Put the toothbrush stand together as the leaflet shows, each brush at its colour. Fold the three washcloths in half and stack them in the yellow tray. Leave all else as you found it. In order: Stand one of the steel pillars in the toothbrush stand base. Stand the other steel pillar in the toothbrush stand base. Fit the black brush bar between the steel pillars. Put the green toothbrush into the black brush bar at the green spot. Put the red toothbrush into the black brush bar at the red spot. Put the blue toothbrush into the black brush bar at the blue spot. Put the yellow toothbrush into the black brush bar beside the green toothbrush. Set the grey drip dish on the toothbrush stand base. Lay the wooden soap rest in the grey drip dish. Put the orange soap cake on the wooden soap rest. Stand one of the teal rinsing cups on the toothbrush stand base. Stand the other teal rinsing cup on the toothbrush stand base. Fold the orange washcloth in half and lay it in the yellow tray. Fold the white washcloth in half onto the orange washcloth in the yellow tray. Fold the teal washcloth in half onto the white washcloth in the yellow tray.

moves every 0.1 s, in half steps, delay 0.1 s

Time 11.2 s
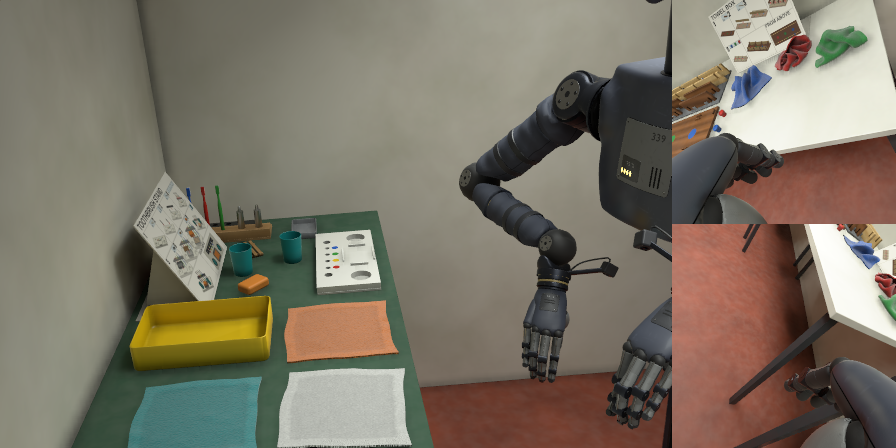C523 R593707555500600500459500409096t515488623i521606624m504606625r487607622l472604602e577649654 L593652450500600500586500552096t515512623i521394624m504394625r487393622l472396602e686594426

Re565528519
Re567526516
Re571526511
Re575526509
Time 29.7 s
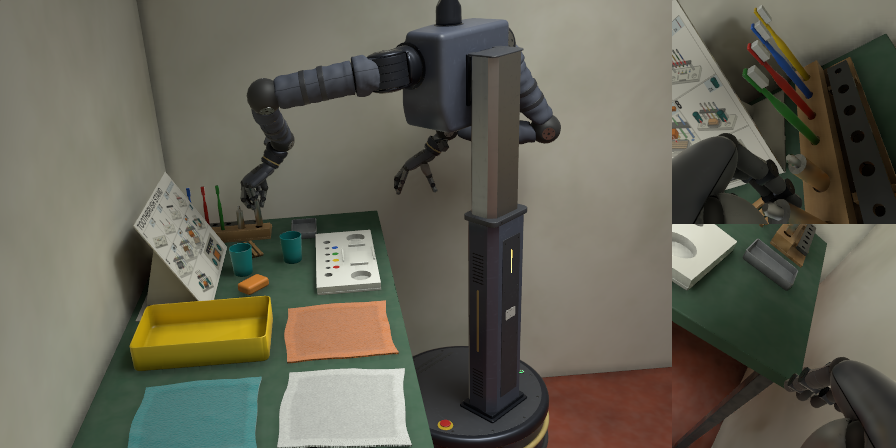C523 R551707810500600500400500507096t515488623i521606624m504606625r487607622l472604602e655663812 L423699782500600500593500538013t515470624i522442627m508442625r490458556l478459551e445603727

L500480500
L502492501
hold
hold
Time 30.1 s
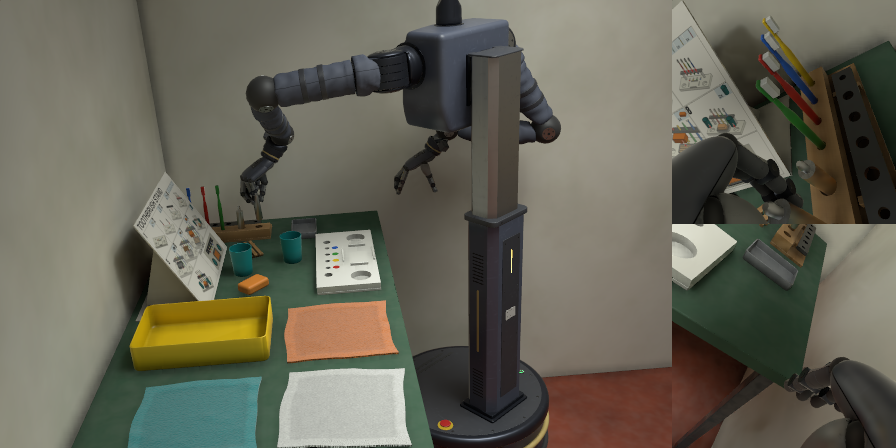C523 R551707810500600500400500507096t515488623i521606624m504606625r487607622l472604602e655663812 L423695782500600500593500538013t515470624i523442627m508442625r489457556l478458551e445601725

L504484491500506500500
L510466483500510500500
L512460479500512500500
L512462479500512500500
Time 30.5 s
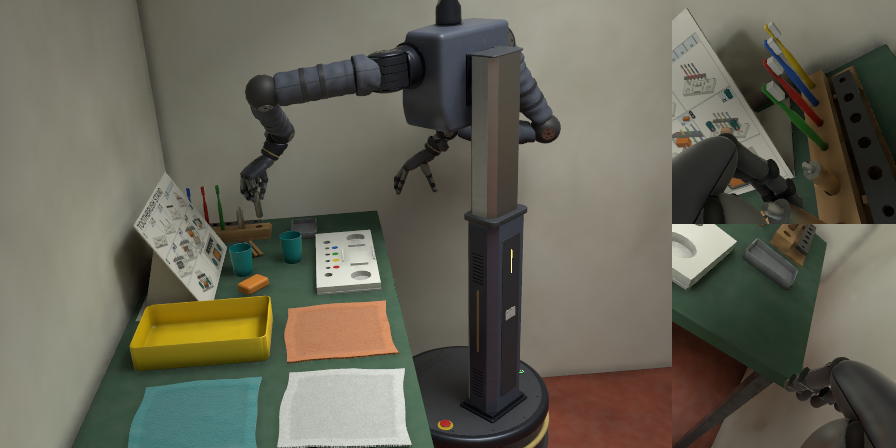C523 R551707810500600500400500507096t515488623i521606624m504606625r487607622l472604602e655663812 L424691780500600500594500533013t515470624i523442627m508442625r489457556l478458551e445599719

L511462481500512500500
L513464478500514500500e507478456
L524478456500522500500e515486430
L538492433500530500500e529504400
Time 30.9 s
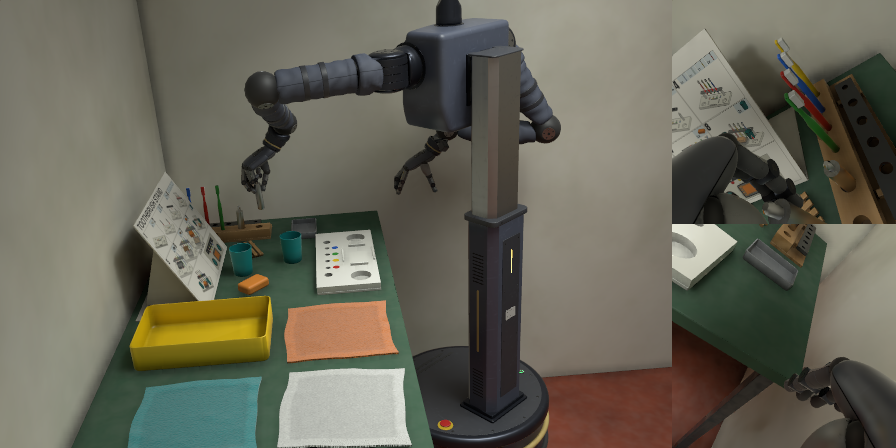C523 R551707810500600500400500507096t515488623i521606624m504606625r487607622l472604602e655663812 L427683775500600500597500523013t515470624i523442627m508442625r489457556l478458551e447595708

L545498419500534500500t506463483i496523490m497518490
L545496419500534500500
L544498421500534500500
L543498422500534500500m501512493
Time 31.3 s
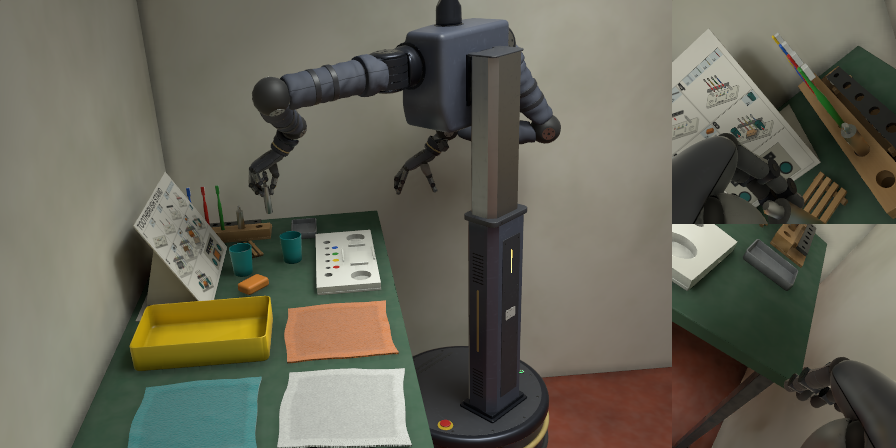C523 R551707810500600500400500507096t515488623i521606624m504606625r487607622l472604602e655663812 L436682758500600500600500498010t515469624i525441627m503446624r489457556l478458551e459596683

L544500421500534500500t505464483i494524489m502510495
L544498421500534500500e594482402
L544498421500534500500
L544498421500534500500m500512493
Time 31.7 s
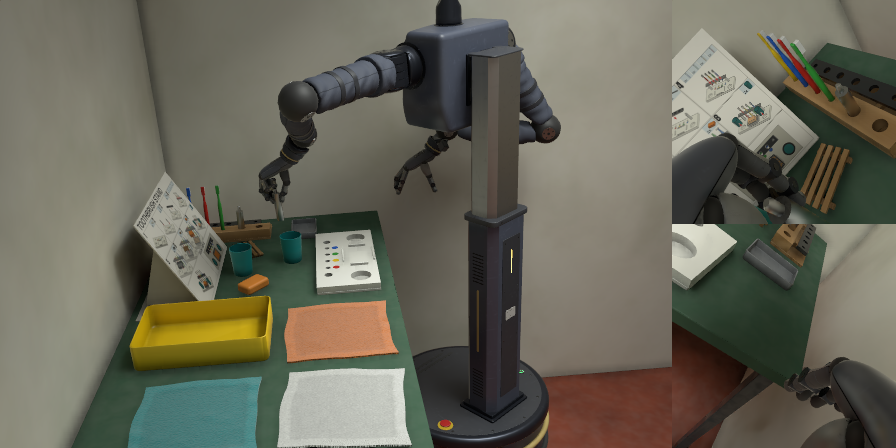C523 R551707810500600500400500507096t515488623i521606624m504606625r487607622l472604602e655663812 L445682743500600500597500475010t515468624i527441627m505445624r489457556l478458551e474595666

L544498421501534498500
L544498421501534498500
L544498424500534500500
L543500425500534500500
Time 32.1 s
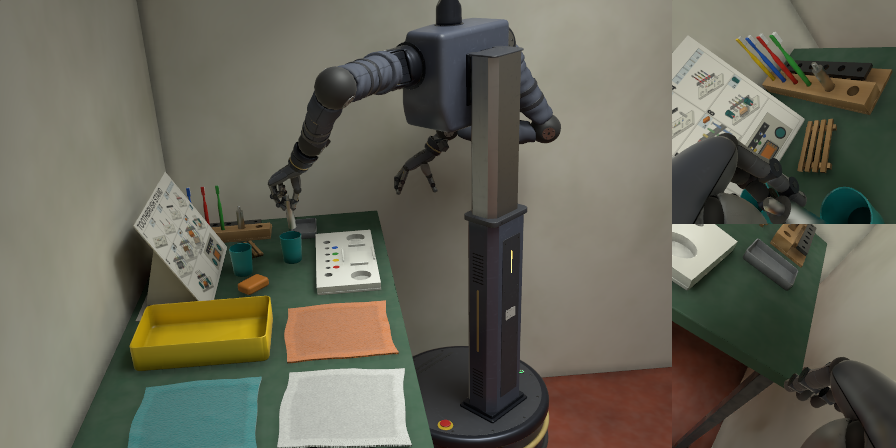C523 R551707810500600500400500507096t515488623i521606624m504606625r487607622l472604602e655663812 L456682724500600500586500448009t515468624i527442627m504446624r489457556l478458551e501581652

L541510436503530500500
L540518447503524500500i492525488
L540522455504522501500
L539524456504522501500
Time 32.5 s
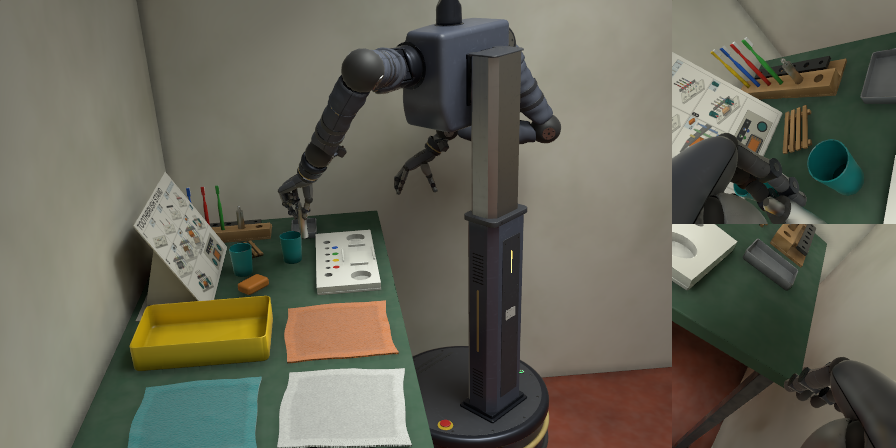C523 R551707810500600500400500507096t515488623i521606624m504606625r487607622l472604602e655663812 L464683712499600501574501433010t515468624i527441627m504446624r489457556l478458551e511576650

L540524455504522501500
L540522455504524501500
L539522456502524501500
L536522459502520501500
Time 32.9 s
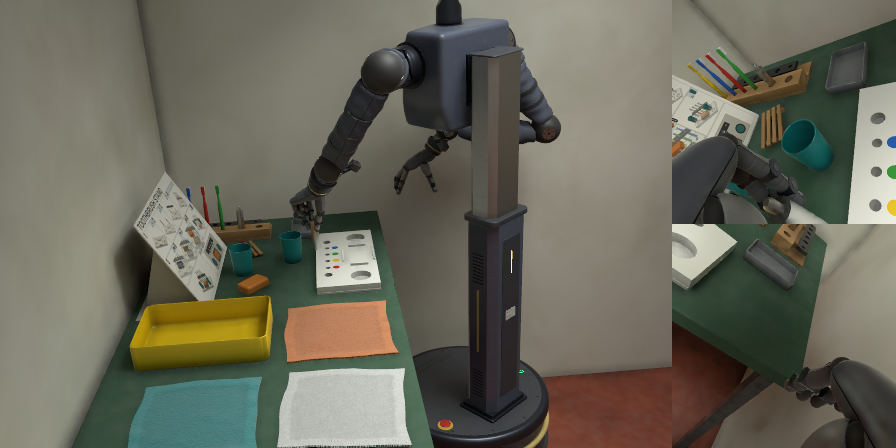C523 R551707810500600500400500507096t515488623i521606624m504606625r487607622l472604602e655663812 L472689702498600505561505421010t515468624i526441627m504446624r489457556l478458551e521578648

L524522473503512500500
L511524488i493527487m501511494
L503526495
L502524494
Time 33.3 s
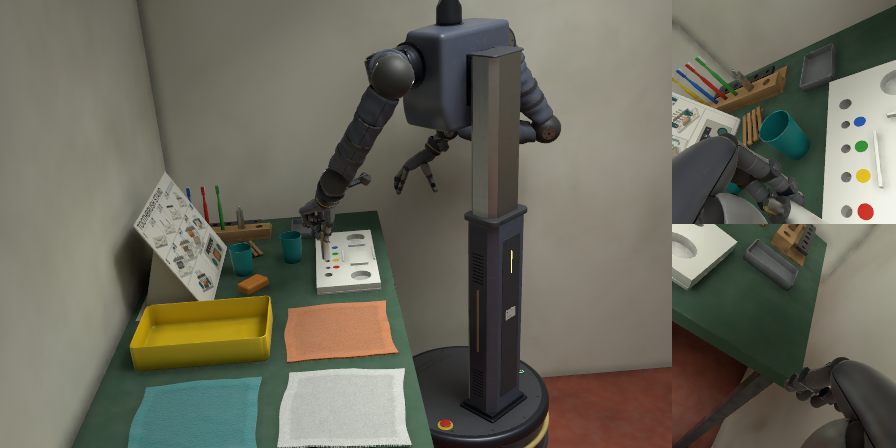C523 R551707810500600500400500507096t515488623i521606624m504606625r487607622l472604602e655663812 L478695696498600506553506416010t515468624i525441627m504446624r489457556l478458551e525583647

L505524493
L505524493
L503524495t504468486i494526488m501509495
L503522495t503475490i495523490m502506497r500499500
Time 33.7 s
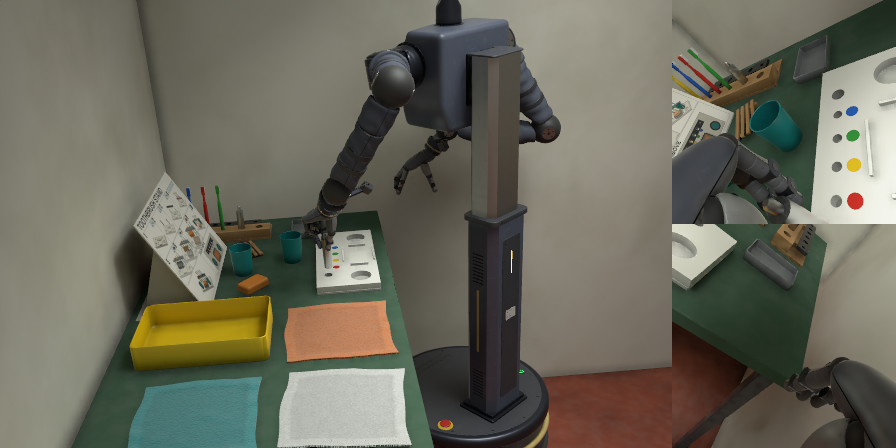C523 R551707810500600500400500507096t515488623i521606624m504606625r487607622l472604602e655663812 L478699695498600506553506416010t515468624i525441627m504446624r489457556l478458551e526587647

L502514497
hold
hold
hold
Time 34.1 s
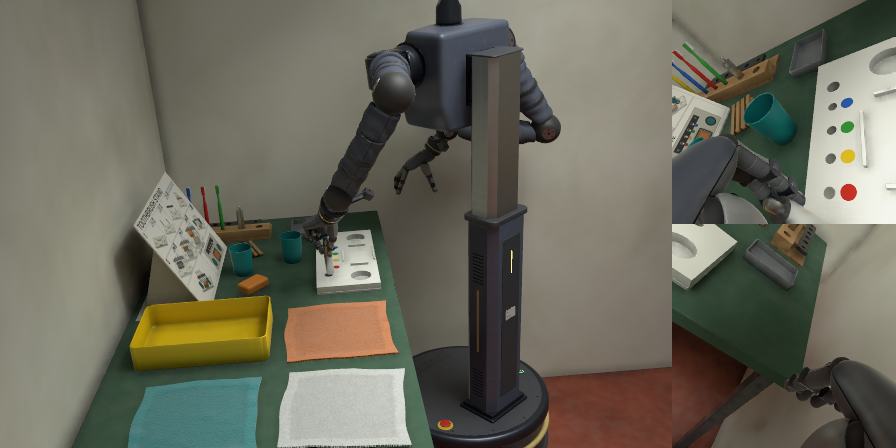C523 R551707810500600500400500507096t515488623i521606624m504606625r487607622l472604602e655663812 L479703694498600506553506416011t515468624i526441627m506444625r490457556l478458551e526589647

hold
L499500502500500503500
L500500500501500506500
L500500500501500506500
L500500500501500506500e530514499
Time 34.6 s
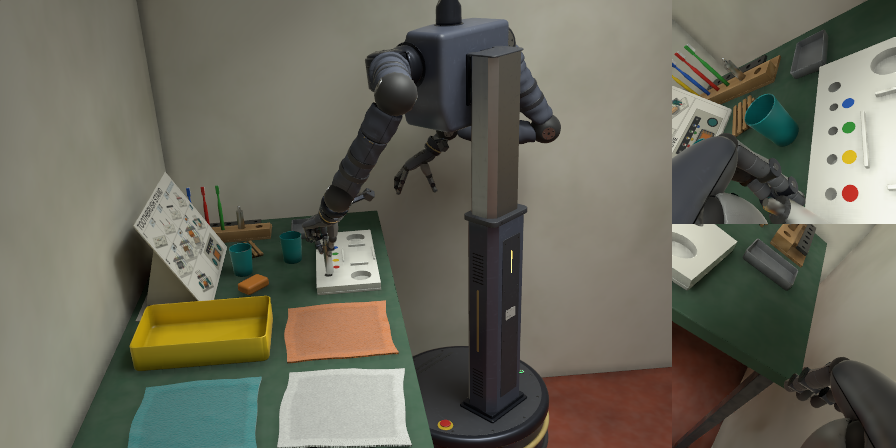C523 R551707810500600500400500507096t515488623i521606624m504606625r487607622l472604602e655663812 L479703694497600506553507416011t515468624i526441627m506444625r490457556l478458551e528590647

hold
hold
L500500500
hold
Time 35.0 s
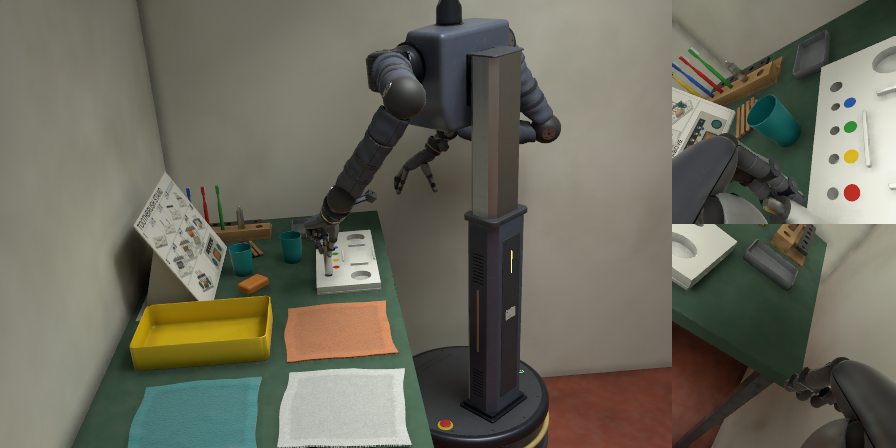C523 R551707810500600500400500507096t515488623i521606624m504606625r487607622l472604602e655663812 L479703694494600507553509416011t515468624i526441627m506444625r490457556l478458551e531592647

Lt502475491i493524489m500506497
L500500500
L500502500
L498502499t506474491m500507497e508508499
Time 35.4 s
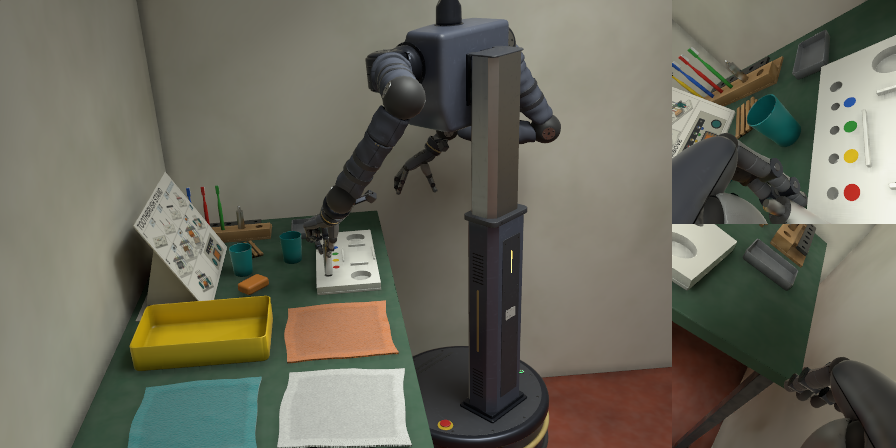C523 R551707810500600500400500507096t515488623i521606624m504606625r487607622l472604602e655663812 L479703694494600507553509416010t513469624i528443626m506444625r490457556l478458551e531593647

L497504500e516512502
L500504500t509474490
L501506498
L500506500e513516502
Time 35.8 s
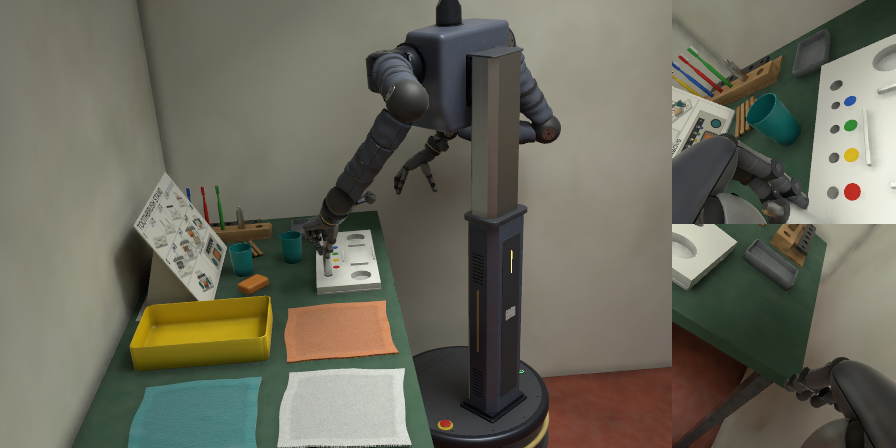C523 R551707810500600500400500507096t515488623i521606624m504606625r487607622l472604602e655663812 L478704694494600507553509416010t512469624i529444626m506444625r490457556l478458551e533595647

L499506502t509473490i490522489e520520502
L500504500e513514502
L500504500
L498502499t510471488i491524488m499508496
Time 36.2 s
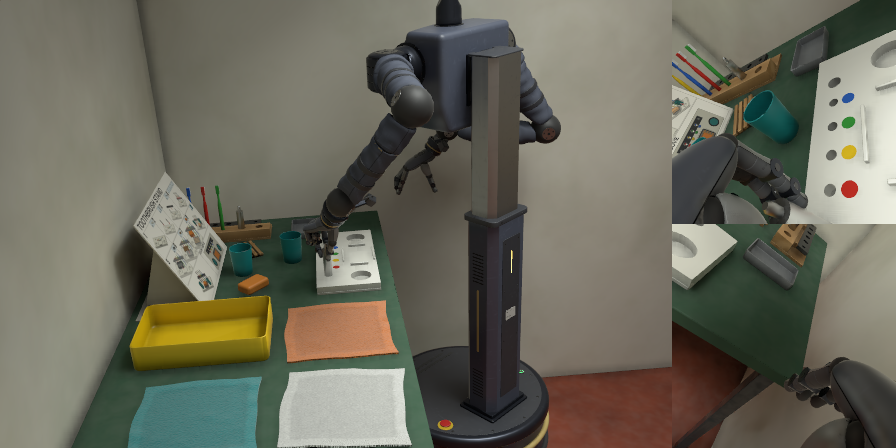C523 R551707810500600500400500507096t515488623i521606624m504606625r487607622l472604602e655663812 L478705694494600507553509416011t513469624i527443626m506444625r490457556l478458551e536598647

L497504500500502500500t510468486i491526487m499510495
Lt510465483i491528485m500511494
Lt509463482m500511494
Li492530484m500510495
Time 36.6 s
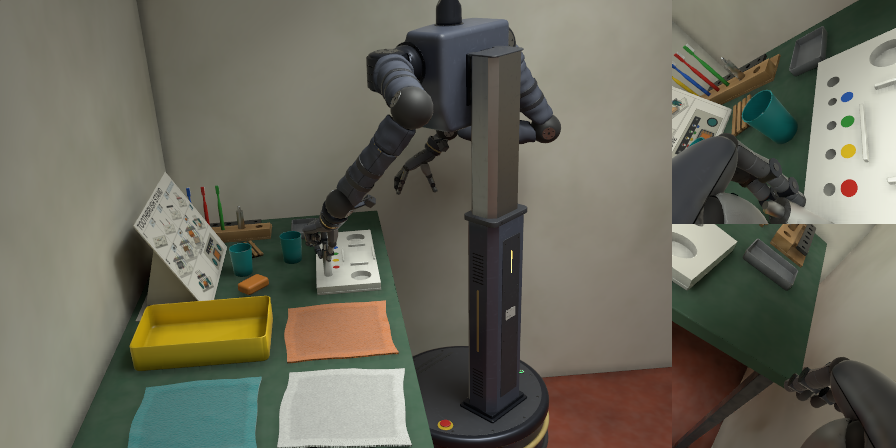C523 R551707810500600500400500507096t515488623i521606624m504606625r487607622l472604602e655663812 L478706694494600507552509415011t518469624i526441627m506445624r490457556l478458551e535599647

Lt504464483m499509495
hold
Lt501465483m500507496
R500504500 L500502500
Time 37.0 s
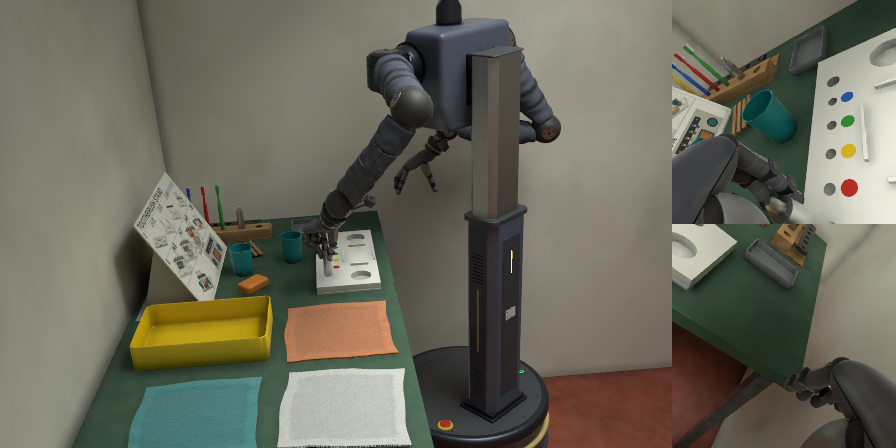C523 R551707810500600500400500507096t515488623i521606624m504606625r487607622l472604602e655663812 L478706694494600507552509415010t520468624i525440627m505447624r490457556l478458551e535599647

R500510500e500512500 L500510500e506514502
R500516500e500518500 L500516500e506518502
R500510500e500514500 L500510500t500465484
hold
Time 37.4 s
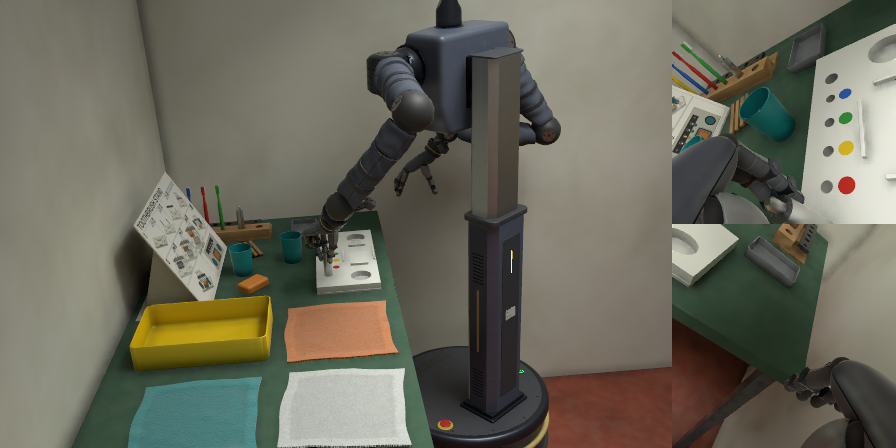C523 R551709810500600500400500507096t515488623i521606624m504606625r487607622l472604602e655665811 L478708694494600507552509415010t520468624i525440627m506447624r490457556l478458551e536601647

hold
hold
R500504500 L501506498t499465483m500506497
R500510500e500510500 L501512498e500512500
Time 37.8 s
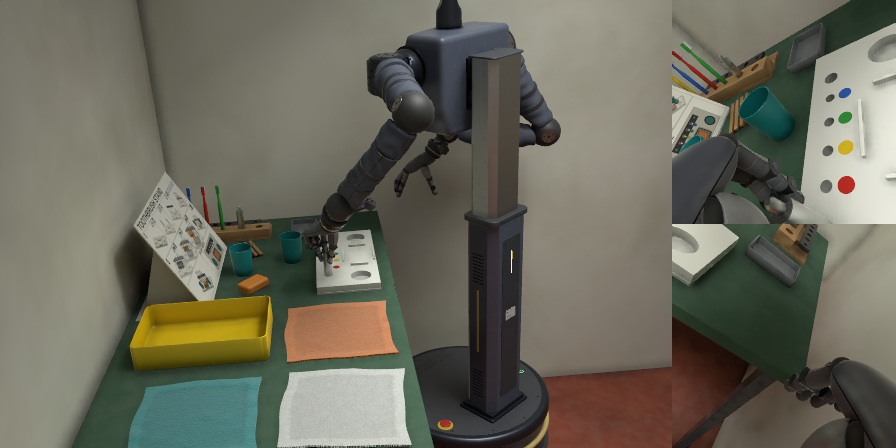C523 R551709810500600500400500507096t515488623i521606624m504606625r487607622l472604602e655666811 L478708694494600507552509415010t520468624i525440627m506447624r490457556l478458551e536601647

R500514500e500516500 L501516498
L501516498t501464483i494524490m499512493
hold
hold
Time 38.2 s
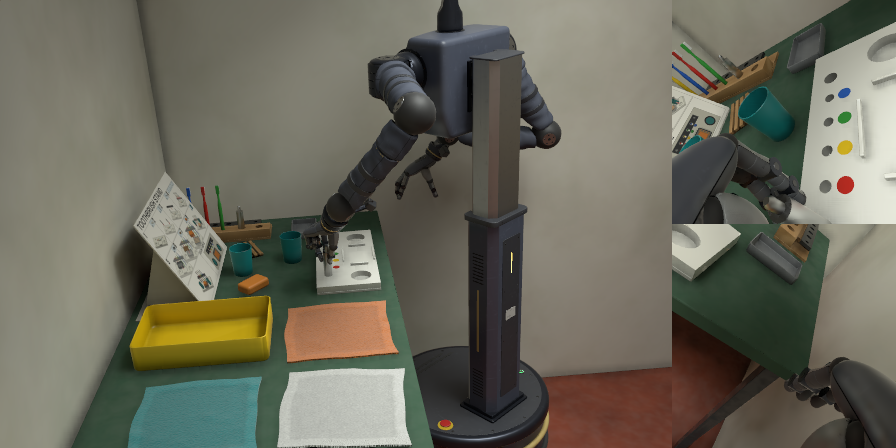C523 R551711810500600500400500507096t515488623i521606624m504606625r487607622l472604602e655668811 L478709694494600507553509415006t518466623i531442626m504447623r490457556l478458551e536602647

hold
Lt503469485i487524489
hold
R497492500e500492500 L496504502i488526488e500502500
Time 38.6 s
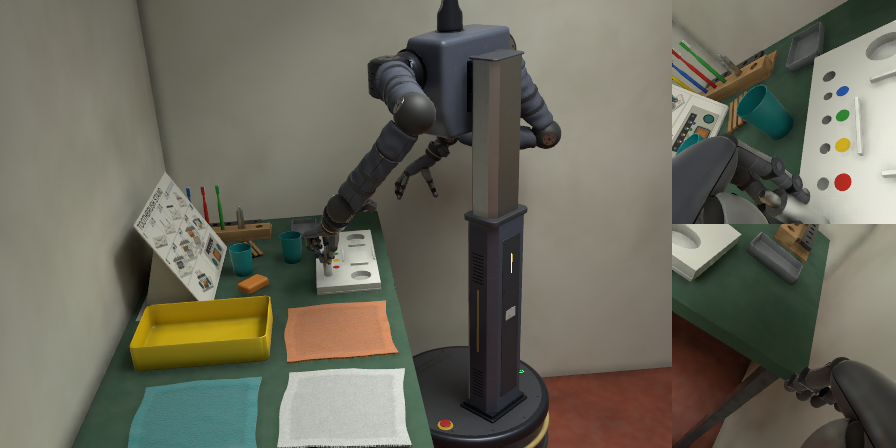C523 R551711810500600500400500507096t515488623i521606624m504606625r487607622l472604602e655668811 L478709694494600507552509415004t517463622i529438627m504449622r490457556l478458551e536602647

R497482498e500484500 L496494502t504471486e500492500
R498480499e500480500 L496488502t502473487i491530487e500486500
R500490500e500488500 L497490500e500490500
Li491534484m501506496
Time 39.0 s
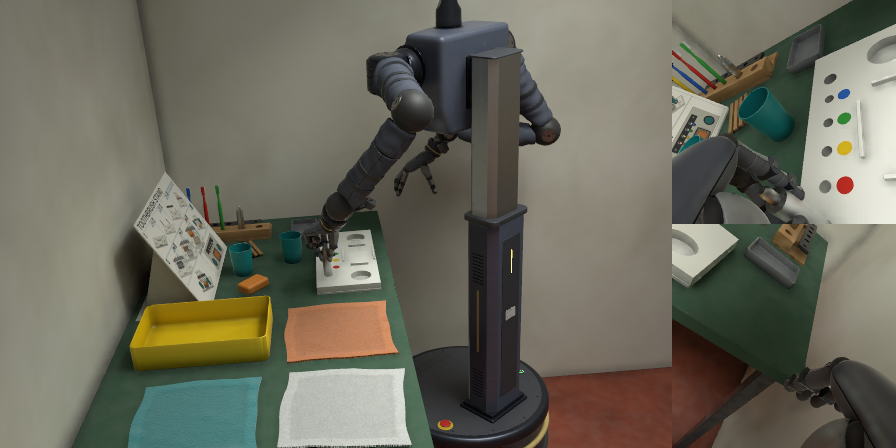C523 R551708810500600500400500507096t515488623i521606624m504606625r487607622l472604602e655664811 L478707694495600507552509415004t521462622i528436628m504451621r490457556l478458551e536600647

hold
hold
L497498500t498472487i490532486m501505497
Lt498478490i492524491m500504497
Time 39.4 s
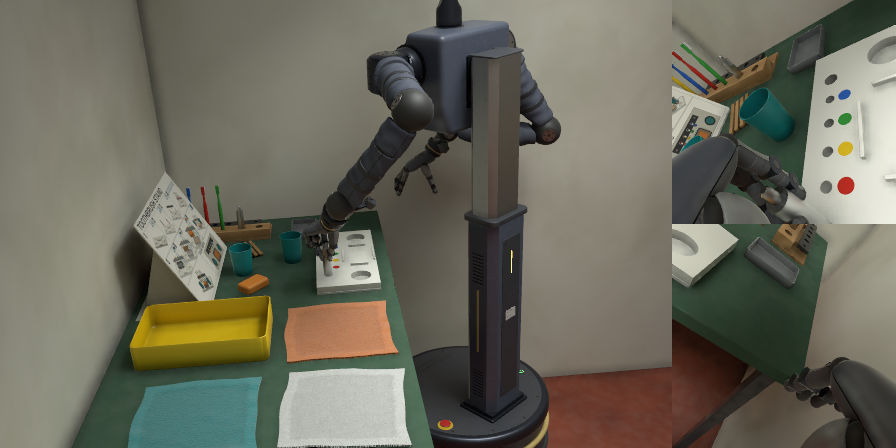C523 R551708810500600500400500507096t515488623i521606624m504606625r487607622l472604602e655664811 L478707694495600507552509415004t522463622i528436628m505451622r490457556l478458551e536600647

Lt499491497i496510497m500502499
Lt500501500i500500499m500499500
Lt500502500i500499500m500498500
Lt499503500i500498500m500497500
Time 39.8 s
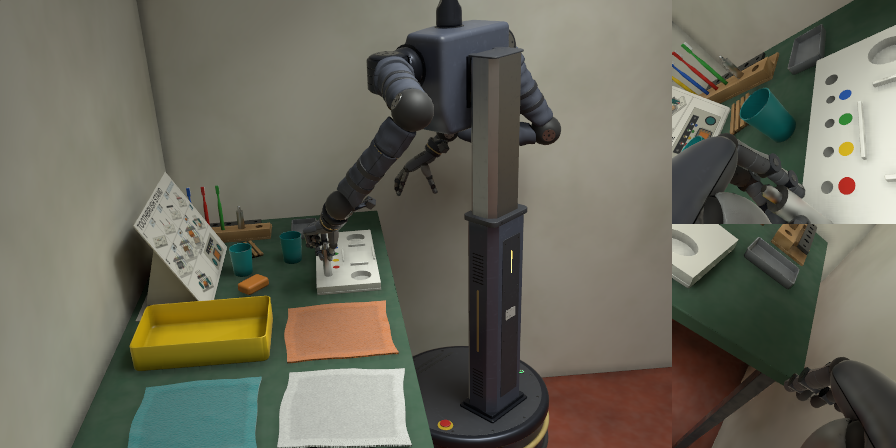C523 R551708810500600500400500507096t515488623i521606624m504606625r487607622l472604602e655664811 L478707694494600507552509415007t523464622i529433628m505450622r490457556l478458551e536600647

Lt499504500i499498499m500496500
Lt496513501i497491497m500483502r500501502l500501501
Lt495519502i497488498m501478503r500502506l501502505
Lt495514502i497492499m501481503r500502504l501501504
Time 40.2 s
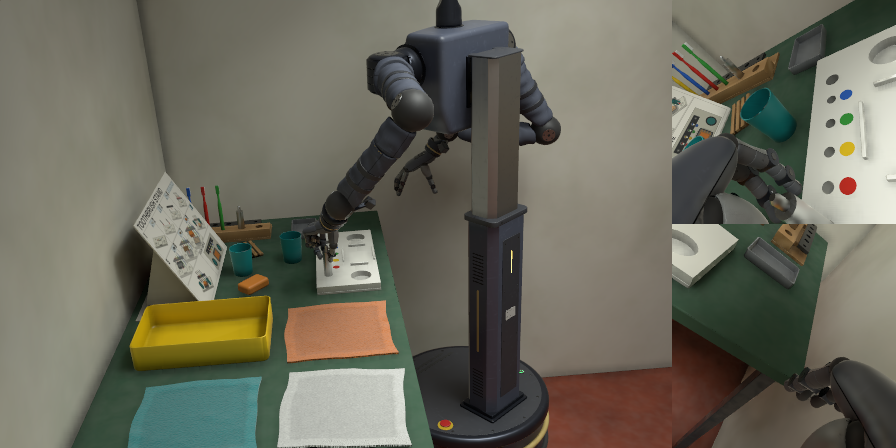C523 R551708810500600500400500507096t515488623i521606624m504606625r487607622l472604602e655664811 L478707694494600507552509415025t520473623i527427626m505439623r490457557l478459551e536600647

Lt497506501i498498500r500502506l501501506
Lt498500500i499502500m501496501r500501505
Lr500501505l500501504
Lt499500500r500500502l500500502
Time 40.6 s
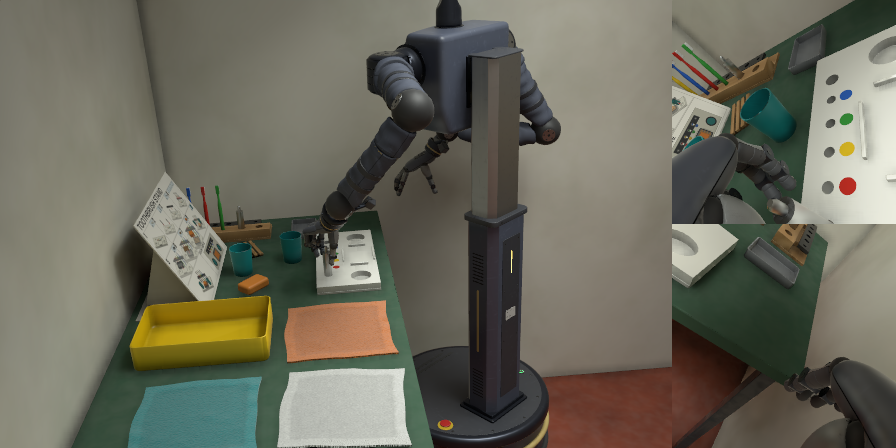C523 R551708810500600500400500507096t515488623i521606624m504606625r487607622l472604602e655664811 L478707694494600507552509415044t516482624i524423626m506425625r490460564l479461558e536600647

Lr500500501
hold
hold
hold
L502492501497500498500
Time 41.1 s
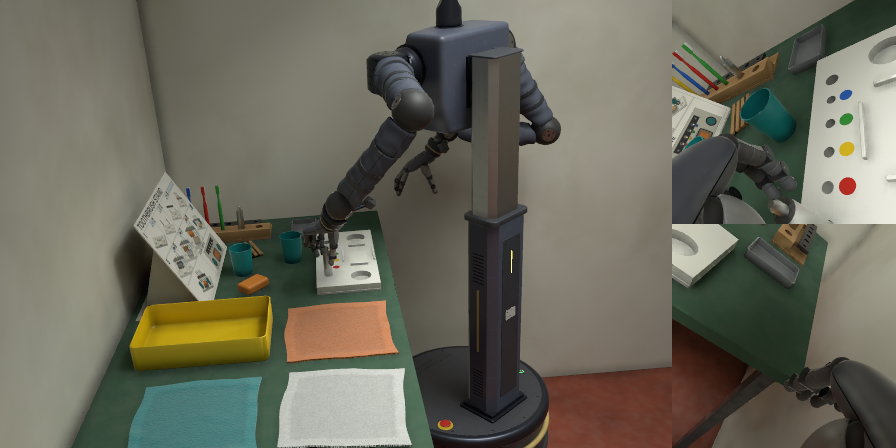C523 R551708810500600500400500507096t515488623i521606624m504606625r487607622l472604602e655664811 L478707694494600507552509415044t515483624i524424626m506424626r490460566l478461559e536600647

L502484501495498497500
L502480504493498495500
L502480504493500495500
L502480504495500494500
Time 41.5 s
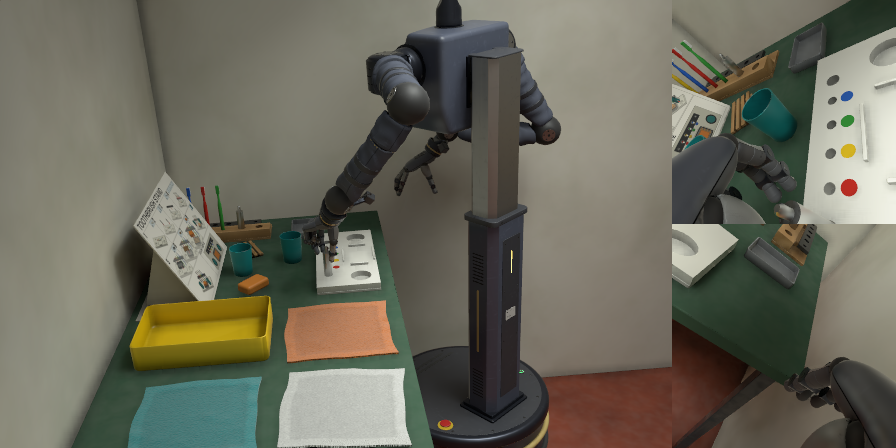C523 R551708810500600500400500507096t515488623i521606624m504606625r487607622l472604602e655664811 L478704694497600503553504416044t515483624i524424626m506424626r490460566l478461559e531593647

L503482502495500494500
L502490501
hold
hold
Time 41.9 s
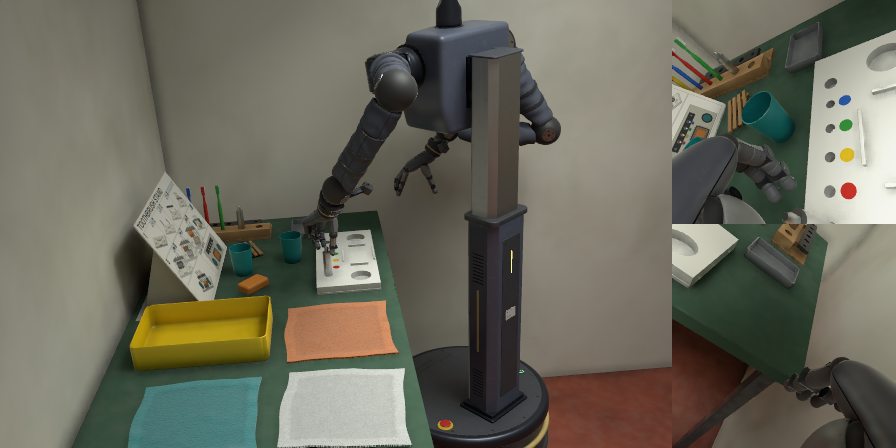C523 R551708810500600500400500507096t515488623i521606624m504606625r487607622l472604602e655664811 L479701694500600500553500415044t515483624i524424626m506424626r490460566l478461559e527588647

hold
Lt500495500i500506500m500505500
hold
Lt500495500i499506500m500506500
Lt500496500i499506500m500506500
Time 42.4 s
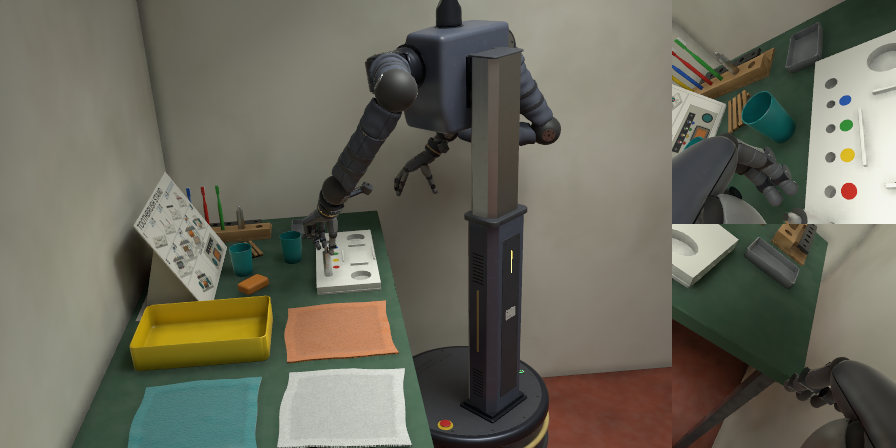C523 R551708810500600500400500507096t515488623i521606624m504606625r487607622l472604602e655664811 L479701694500600500553500415035t515479625i524429626m506429626r490460566l478461559e527588647

Lt500496500i500506500m500506500
Lt500496500i500506500m500506500
Lt500495500i500506500m500506500
Lt500495500i500506500m500506500
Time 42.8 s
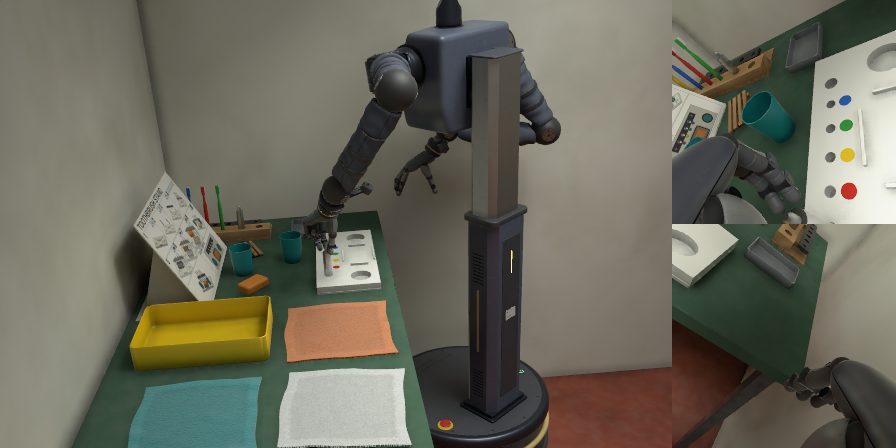C523 R551708810500600500400500507096t515488623i521606624m504606625r487607622l472604602e655664811 L479701694500600500553500415021t516473625i524437626m506437626r490460566l478461559e527588647

Lt499495500i500506500m500506500
Lt499495500i500507500m500506500
Lt500495500i500507500m500506500
Lt500494500i500507500m500506500
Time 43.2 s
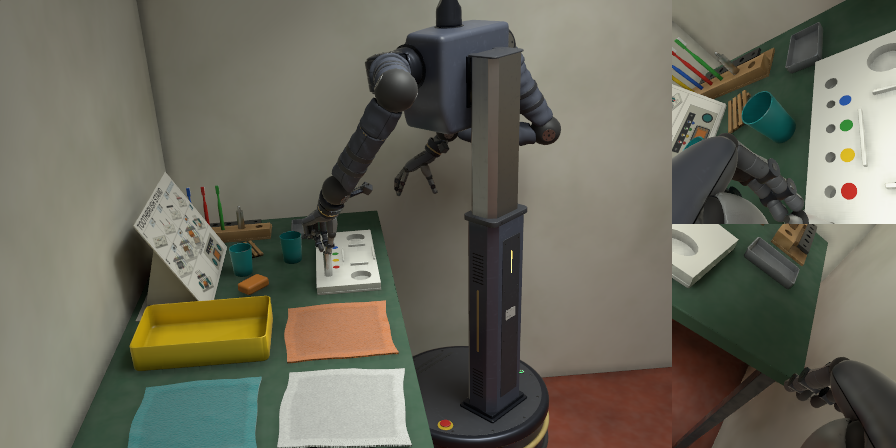C523 R551708810500600500400500507096t515488623i521606624m504606625r487607622l472604602e655664811 L479701694500600500553500415008t515467625i524445626m506444626r490460566l478461559e527588647

Lt500494499m500501499
Lt500495498i499503498m500503498
Lt501491497i498504498m500505497r500500498l501500498
Lr500500497
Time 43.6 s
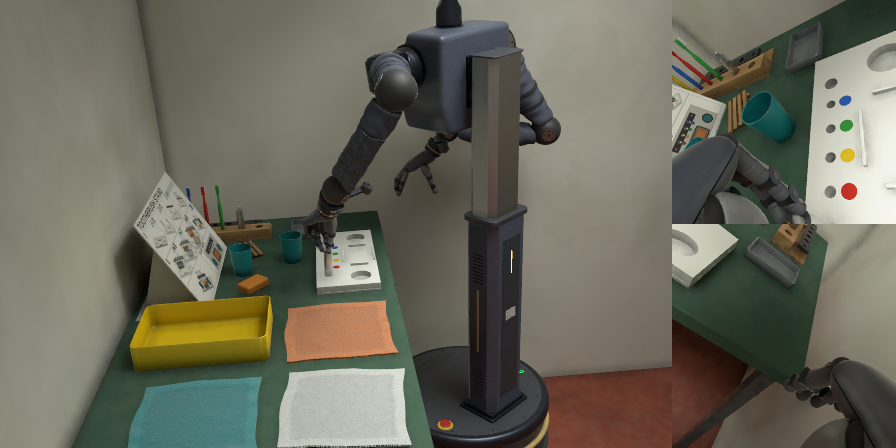C523 R551708810500600500400500507096t515488623i521606624m504606625r487607622l472604602e655664811 L479701694500600500553500415005t515466624i524447626m506445626r490460565l479461559e527588647

Li499504498r500500497l501500497
Lr500500497
Lr500500497l501500498
Lr500500497l500500498
hold
Lt501490497m499506497r500499497l500500498
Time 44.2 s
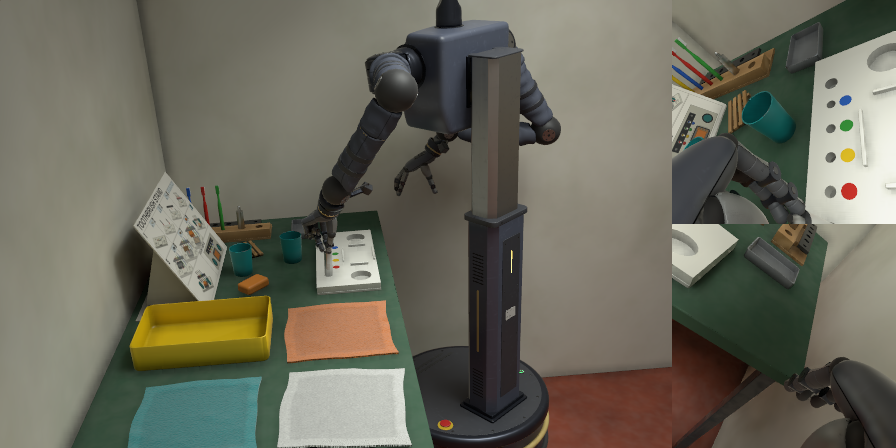C523 R551708810500600500400500507096t515488623i521606624m504606625r487607622l472604602e655664811 L479701694500600500553500415005t515466625i524447625m507445626r490460560l479460555e527588647

L500502500l500499498
L499502502i499505498r500499498l500499498
L497504500r500499498l500499498
L497506500t502490497i499506498
L498508499t502489496m500506497r500499499l500499499
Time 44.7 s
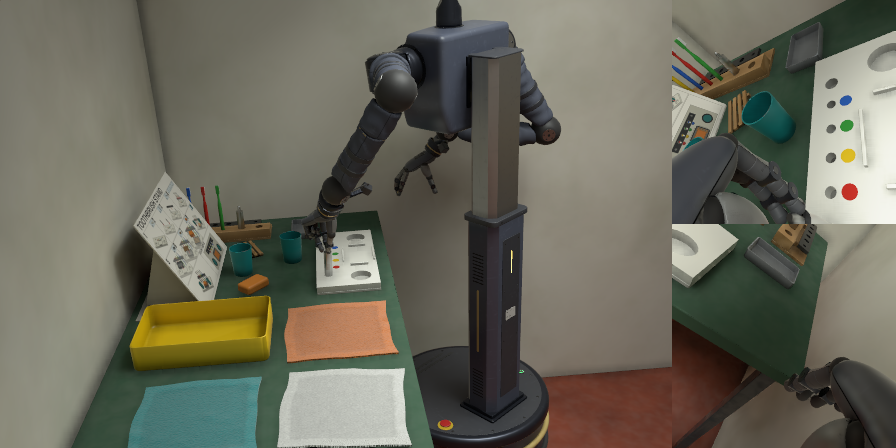C523 R551708810500600500400500507096t515488623i521606624m504606625r487607622l472604602e655664811 L478701695500600500553500415004t515465624i524447625m506446625r490459557l478459552e527589647

L500512500i498506498r500499499
L501516498
L501520496
L501522496
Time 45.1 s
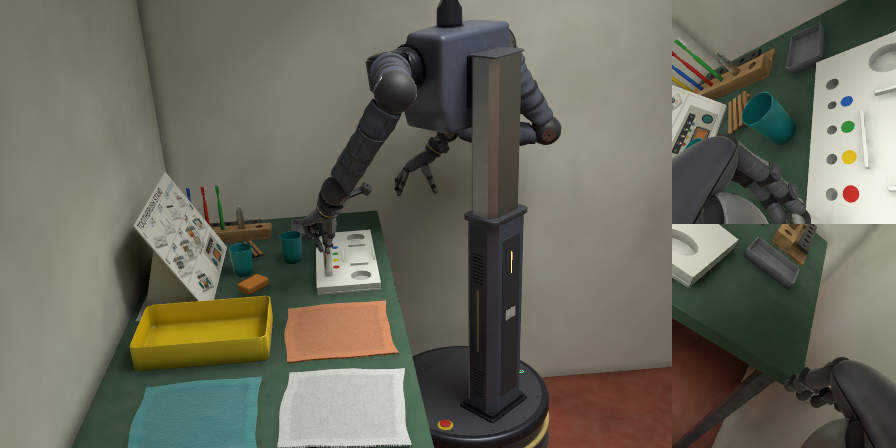C523 R551708810500600500400500507096t515488623i521606624m504606625r487607622l472604602e655664811 L478701695500600501553501415004t515466624i524448625m506446625r490458556l478458551e526589647

L501526496
L499530494
L500532493
hold
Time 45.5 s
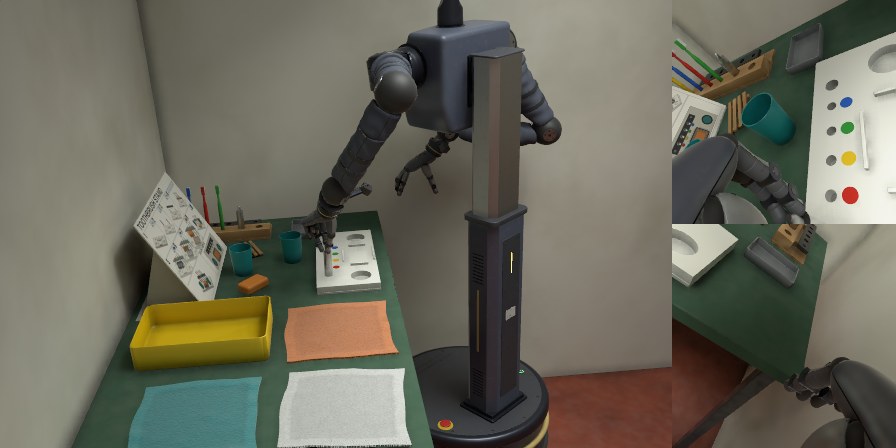C523 R552708810499600500400499507096t515488623i521606624m504606625r487607622l472604602e655664811 L478701696500600501553501415004t514466623i524448625m506446625r490458556l478458551e526590647

L499532492
hold
hold
hold
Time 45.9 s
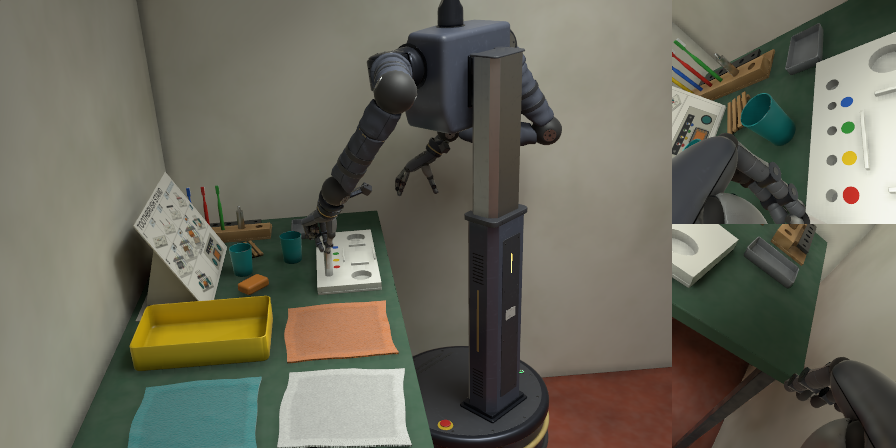C523 R552708810499600500400499507096t515488623i521606624m504606625r487607622l472604602e655664811 L478701696500600501553501415004t513467623i523449625m506446625r490458556l478458551e526590647

hold
hold
hold
hold
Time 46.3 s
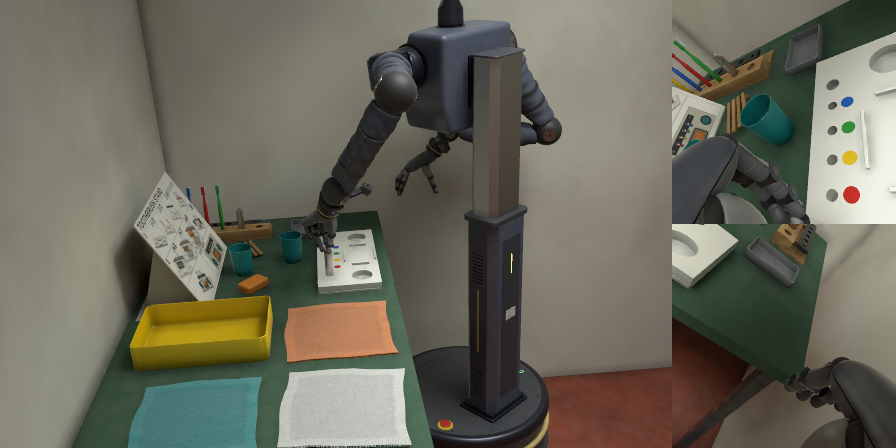C523 R552708810499600500400499507096t515488623i521606624m504606625r487607622l472604602e655664811 L479702696500600501553501415004t513467624i523449624m506447625r490458556l478458551e526590647

hold
hold
hold
hold
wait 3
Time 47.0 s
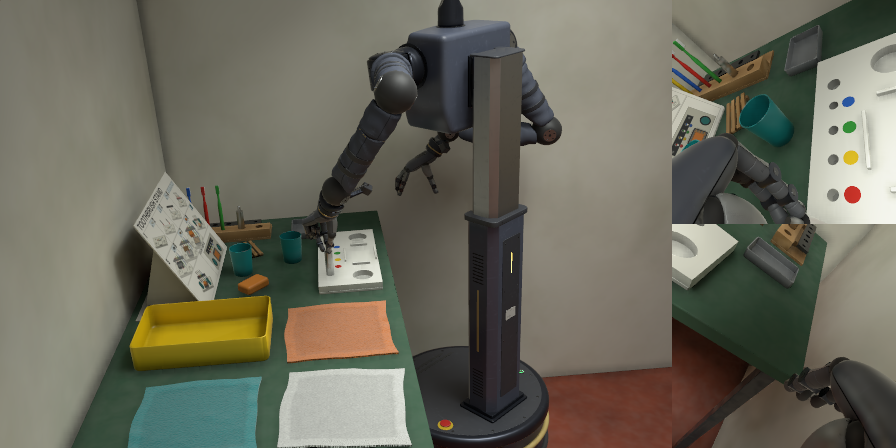C523 R552708810499600500400499507096t515488623i521606624m504606625r487607622l472604602e655664811 L479702696500600501553501415004t513467624i523449624m506447625r490458556l478458551e526590647

hold
hold
hold
hold
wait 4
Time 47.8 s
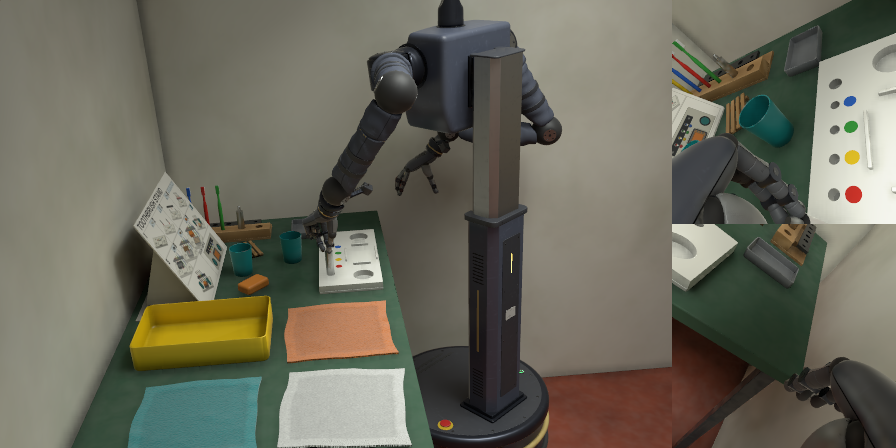C523 R552708810499600500400499507096t515488623i521606624m504606625r487607622l472604602e655664811 L479702696500600501553501415004t513467624i523449624m506447625r490458556l478458551e526590647

hold
hold
hold
hold
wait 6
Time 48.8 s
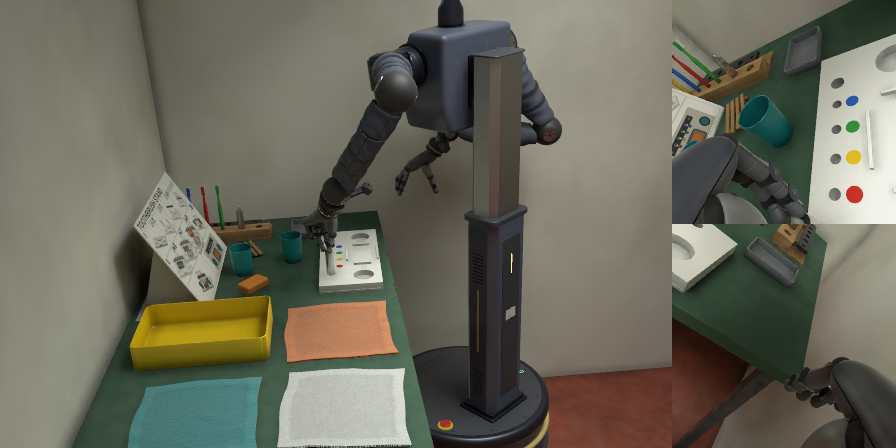C523 R552708810499600500400499507096t515488623i521606624m504606625r487607622l472604602e655664811 L479701696501600501553501415004t514467624i523449625m506447625r490458556l478458551e526590647

hold
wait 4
L492528487
L494524488
L494520488
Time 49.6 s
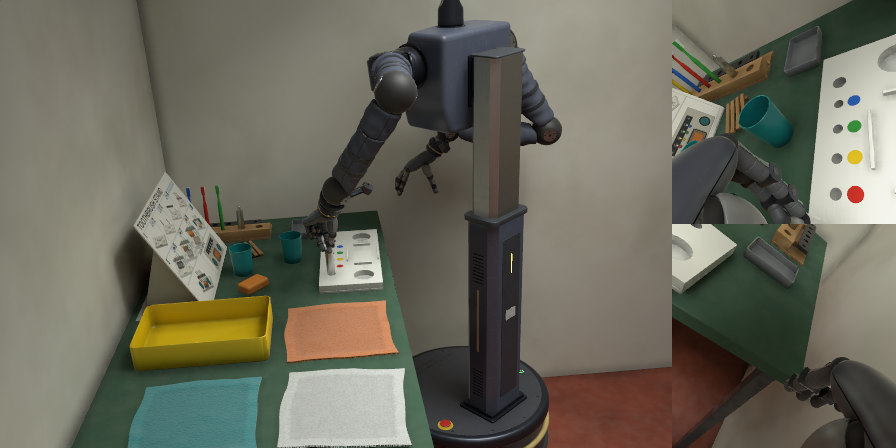C523 R552708810499600500400499507096t515488623i521606624m504606625r487607622l472604602e655664811 L479701696501600501553501415004t514467624i524449625m506447625r490458556l478458551e526590647

L495516489
L496514492
L497510493
L496506495
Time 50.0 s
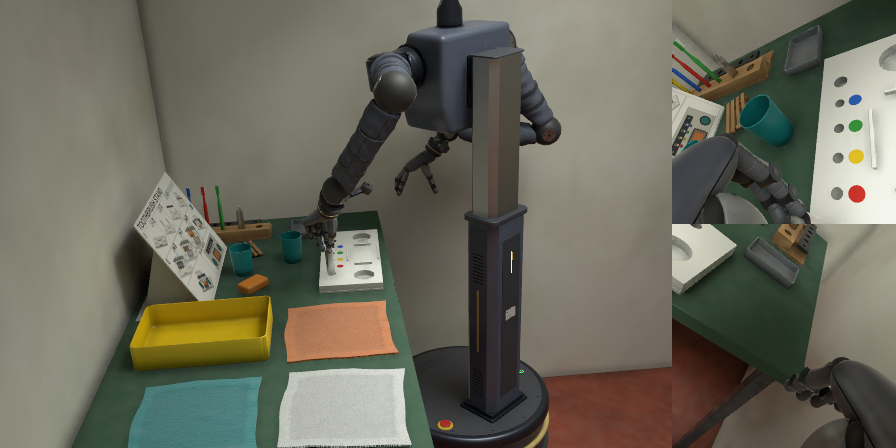C523 R551708810500600500400500507096t515488623i521606624m504606625r487607622l472604602e655665811 L479701696501600501553501415004t514467624i524448625m506447625r490458556l478458551e526589647

L498502496
L498500496
L498498499
L500496500t501490497r499499500
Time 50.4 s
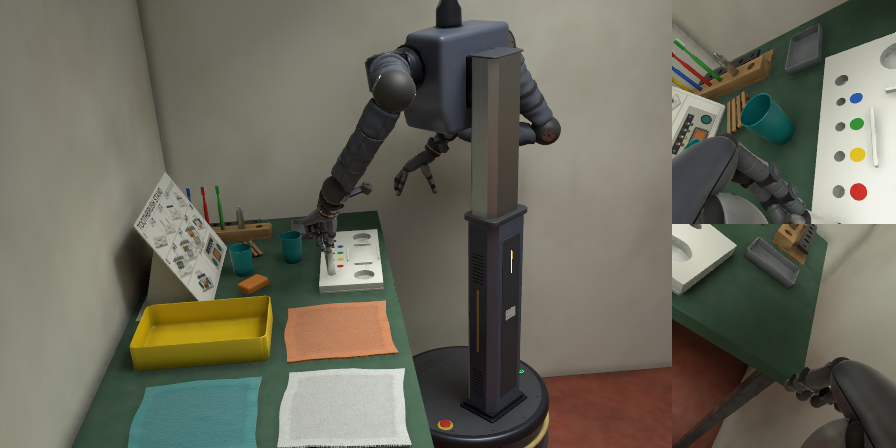C523 R551708810500600500400500507096t515488623i521606624m504606625r487607622l472604602e655665812 L479701696500600500553500415001t514464623i524446626m506451623r490458556l478458551e526588647

L500494500t501495499m500499500
Lt501498500i499506498m500497502r500500501
Lt502498500r500501502l501501501
Ll501501502
